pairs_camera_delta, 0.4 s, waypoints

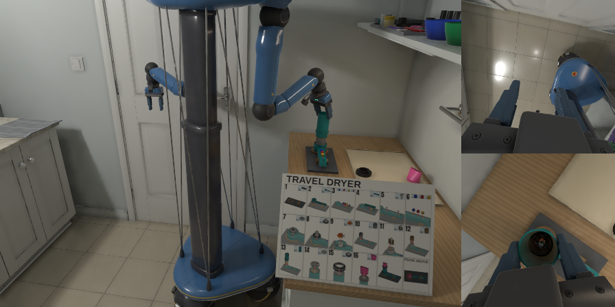R 464 -195 1629, 35 70 62, 58 35 -73, 58. L -434 -265 1909, 0 91 42, 99 7 -15, 56. Base. Camera 1547, 0 -91 -42

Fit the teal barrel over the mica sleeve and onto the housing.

R: position x=+0 y=+6 z=+3 grip=-10 | L: position x=+0 y=+0 z=+0 | base forward=+0 left=+0 turn_left=+0.0
